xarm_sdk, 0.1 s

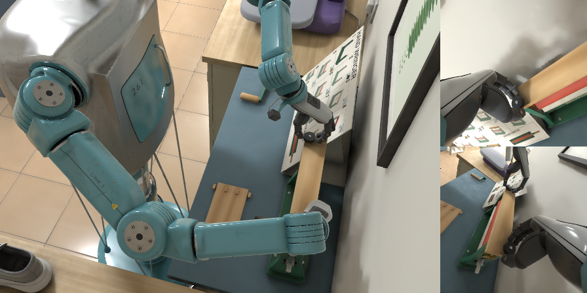R 565 -216 246, 0 0 -100, 32 95 0, 33, tips 15 23 125, 24 71 125, 6 71 125. L 523 55 247, -1 -1 -100, -98 -19 1, 33, tips 15 -23 124, 24 -71 126, 6 -70 125. Base. Camera 506 -688 1145, -17 57 -80, 96 29 0
right.set_servo_cartesian([564.9, -215.6, 246.0, -179.9, 0.1, 161.2])
right.set_gripper_position(290)
right.move_thumb(15.3, 22.8, 124.6)
right.move_index(23.9, 70.6, 125.4)
right.move_middle(6.1, 70.6, 125.1)
left.set_servo_cartesian([523.3, 54.5, 246.7, 179.6, -0.3, -79.1])
left.set_gripper_position(289)
left.move_thumb(14.8, -23.0, 124.3)
left.move_index(23.8, -70.8, 125.7)
left.move_middle(6.4, -70.5, 125.2)
base.move(0.0, 0.0, 0.0)

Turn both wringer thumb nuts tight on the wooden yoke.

right.set_servo_cartesian([564.7, -215.9, 246.0, -180.0, 0.1, 161.2])
right.set_gripper_position(287)
right.move_thumb(15.7, 23.6, 124.5)
right.move_index(23.9, 70.5, 125.5)
right.move_middle(6.1, 69.8, 125.5)
left.set_servo_cartesian([523.6, 53.6, 246.7, 179.6, -0.3, -79.1])
left.set_gripper_position(291)
left.move_thumb(15.1, -23.2, 124.2)
left.move_index(23.8, -69.9, 124.8)
left.move_middle(6.1, -70.1, 124.8)
base.move(0.1, 0.1, 0.0)
